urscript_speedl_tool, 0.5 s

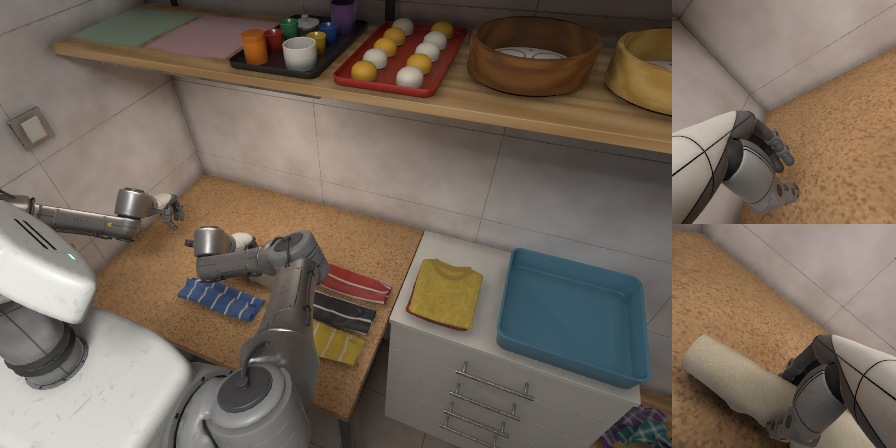R -340 961 844, 0 100 1, 41 -1 91, 23, tips 13 20 134, 25 61 136, 6 58 135, -11 62 131. L -573 900 974, 1 100 10, -6 10 -99, 22, tips 15 -32 134, 26 -70 135, 6 -70 135, -11 -44 71. Base. Camera 1806, -4 69 72, 100 5 0

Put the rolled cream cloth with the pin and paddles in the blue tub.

speedl(in_tool([-0.001, 0.000, -0.023, 0.00, 0.00, 0.00]), a=5) # right
rq_move(235) # right
set_thumb([0.000, 0.002, -0.001]) # right
set_index([0.001, -0.002, 0.000]) # right
set_middle([0.000, -0.002, -0.001]) # right
set_ring([0.000, 0.000, 0.000]) # right
speedl(in_tool([0.000, 0.000, 0.000, 0.00, 0.00, 0.00]), a=5) # left
rq_move(200) # left
set_thumb([0.000, 0.000, 0.000]) # left
set_index([0.000, 0.000, 0.000]) # left
set_middle([0.000, 0.000, 0.000]) # left
set_ring([0.000, 0.000, 0.000]) # left
set_base([0.000, 0.000, 0.000])
